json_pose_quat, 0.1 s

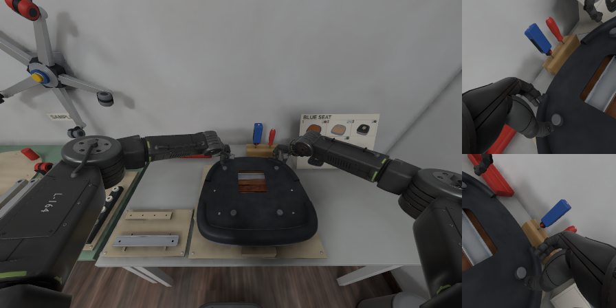R 645 -223 939, 3 2 -100, 95 31 4, 37, tips 13 14 105, 20 64 105, 5 64 106, -8 34 56, -18 32 50. L 644 27 941, 4 0 -100, -95 31 -4, 37, tips 13 -14 104, 20 -64 105, 6 -64 105, -8 -34 55, -18 -32 50. Base. Head 0 42. Camera 139 -1 1437, 74 0 -67, 0 -100 0
{"right": {"position": [0.645, -0.223, 0.939], "rotation": [0.008, 0.589, 0.808, 0.016], "gripper": 0.037, "thumb": [0.013, 0.014, 0.105], "index": [0.020, 0.064, 0.105], "middle": [0.005, 0.064, 0.106], "ring": [-0.008, 0.034, 0.056], "little": [-0.018, 0.032, 0.050]}, "left": {"position": [0.644, 0.027, 0.941], "rotation": [0.014, -0.587, 0.810, -0.013], "gripper": 0.037, "thumb": [0.013, -0.014, 0.104], "index": [0.020, -0.064, 0.105], "middle": [0.006, -0.064, 0.105], "ring": [-0.008, -0.034, 0.055], "little": [-0.018, -0.032, 0.050]}, "base": [0.000, 0.000, 0.000], "head": [-0.001, 0.732]}

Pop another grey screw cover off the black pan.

{"right": {"position": [0.644, -0.223, 0.920], "rotation": [0.010, 0.585, 0.811, 0.013], "middle": [0.005, 0.064, 0.105], "ring": [-0.009, 0.033, 0.056], "little": [-0.018, 0.032, 0.049]}, "left": {"position": [0.644, 0.028, 0.921], "index": [0.020, -0.063, 0.105]}}
